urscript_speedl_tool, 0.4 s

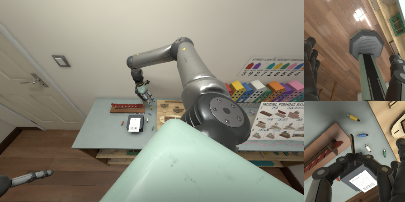R -64 604 545, 13 99 -9, 82 -16 -54, 0, tips 0 -8 144, 23 79 145, 0 6 146, -23 77 145. L -433 462 -14, 0 100 0, 63 0 78, 126, tips 0 76 145, 23 -74 147, 0 -74 147, -23 -74 147. Base. Head -51 49. Camera 765, 0 75 66, 100 0 0

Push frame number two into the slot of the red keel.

speedl(in_tool([-0.056, -0.101, -0.008, 0.01, 0.10, -0.70]), a=5) # right
rq_move(255) # right
set_thumb([0.000, 0.000, 0.000]) # right
set_index([0.000, 0.000, 0.000]) # right
set_middle([0.000, 0.000, 0.000]) # right
set_ring([0.000, 0.000, 0.000]) # right
speedl(in_tool([0.000, -0.001, 0.000, 0.00, 0.00, 0.00]), a=5) # left
rq_move(0) # left
set_thumb([0.000, 0.000, 0.000]) # left
set_index([0.000, 0.000, 0.000]) # left
set_middle([0.000, 0.000, 0.000]) # left
set_ring([0.000, 0.000, 0.000]) # left
set_base([0.000, 0.000, 0.000])
set_head([0.00, 0.00])
